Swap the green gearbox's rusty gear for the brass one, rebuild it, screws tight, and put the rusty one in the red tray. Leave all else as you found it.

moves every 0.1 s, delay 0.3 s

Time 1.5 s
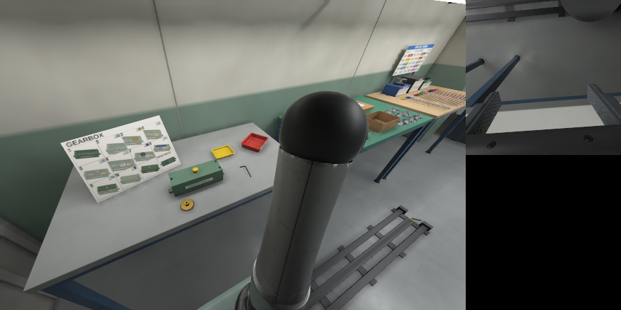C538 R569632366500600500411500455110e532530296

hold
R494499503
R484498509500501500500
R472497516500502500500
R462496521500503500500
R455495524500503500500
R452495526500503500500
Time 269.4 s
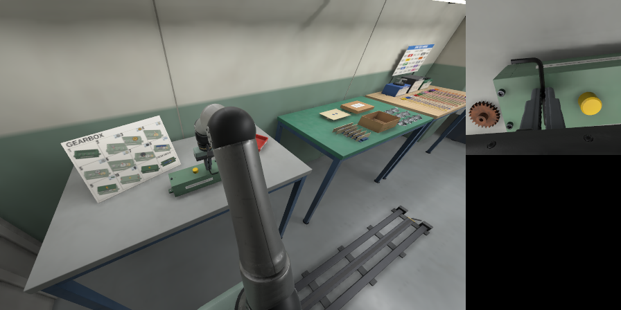C538 R474643398500600500410500456005e503545322

hold
R500500501500500500510
hold
hold
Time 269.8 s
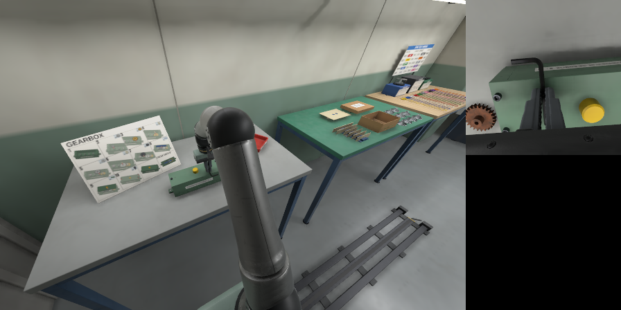C538 R474645398500600500411500455005e503546323

hold
hold
hold
hold
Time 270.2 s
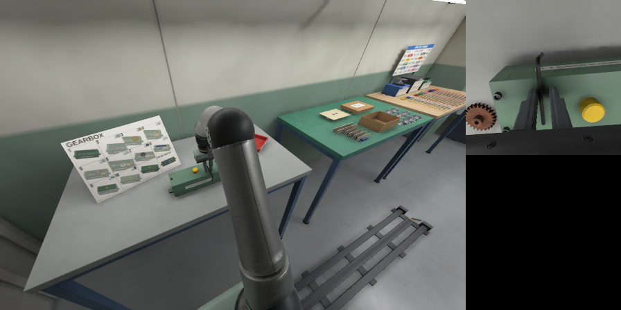C538 R474645398500600500410500455015e503546323

hold
R501500498500500500511
R504499491
R508498484
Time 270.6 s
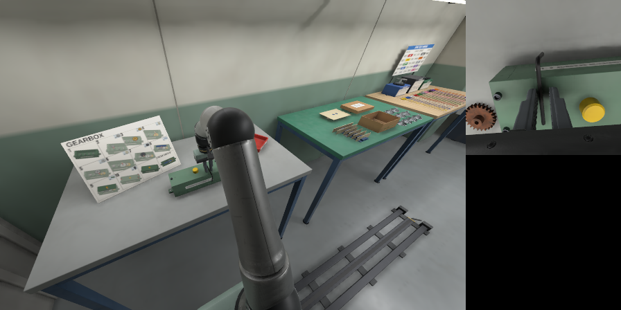C538 R474645398500600500410500455015e503546323

R510500481
R509504483
R505510490
R502513496
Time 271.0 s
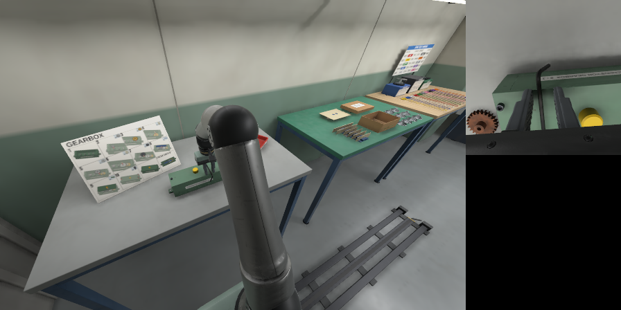C538 R476645394500600500410500455026e504543320

R500510499
hold
hold
R500500501500500500474
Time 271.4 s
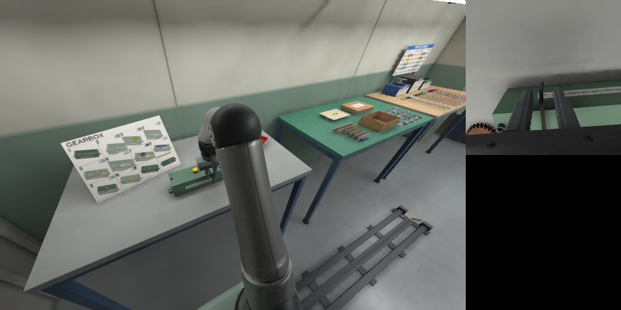C538 R478649390500600500410500455026e505542318

hold
R500500500
hold
hold
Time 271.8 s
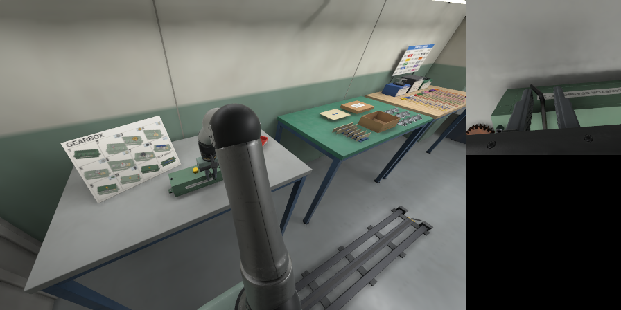C538 R478650390500600500410500455026e505542319

hold
hold
hold
hold
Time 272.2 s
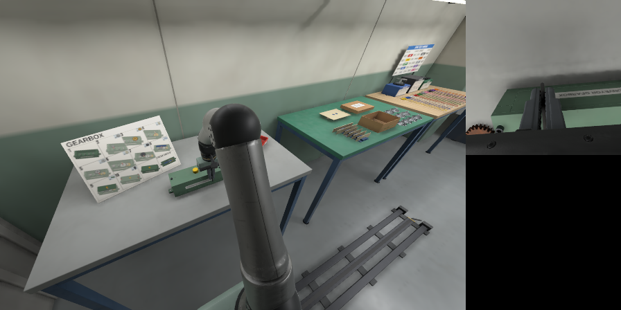C538 R478650390500600500410500455005e505542319

hold
R500490500
R499478500
R495467499500498500500
R489464499500494500500
R473474497500485500500
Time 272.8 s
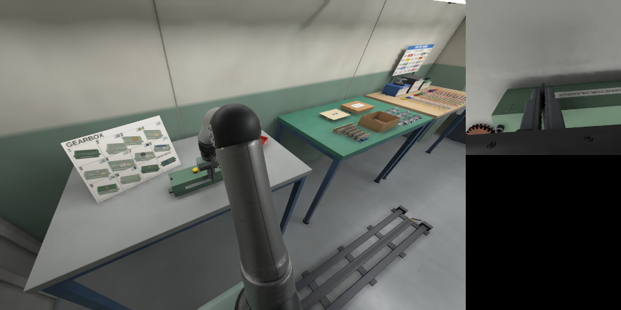C538 R478648390500600500410500455004e505541318

R456489495500477500500
R448497494500474499500
R449498494500474500500
R449498495500474501500
